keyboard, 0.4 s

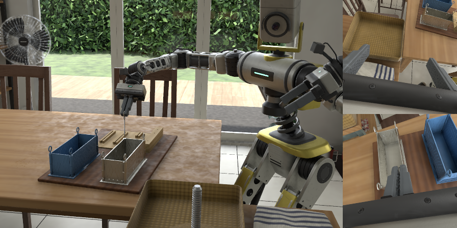R -170 437 1475, -18 66 -73, -97 -1 23, 3. L 304 267 1010, -78 62 11, 17 4 98, 110. Base. Camera 635, 0 29 96, 100 -1 0

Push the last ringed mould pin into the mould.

R> a1 f10 x3
